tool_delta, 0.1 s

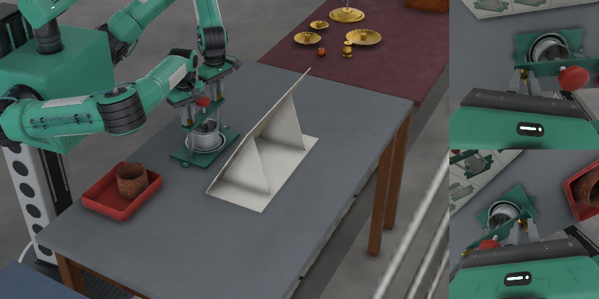R -163 1053 1599, 0 100 -1, -81 -1 -58, 16. L -74 1057 1743, 0 100 0, -73 0 -68, 16. Camera 1212, -3 59 81, 100 5 0

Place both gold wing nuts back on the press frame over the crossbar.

R500499502501500547485 L500500503500500547484
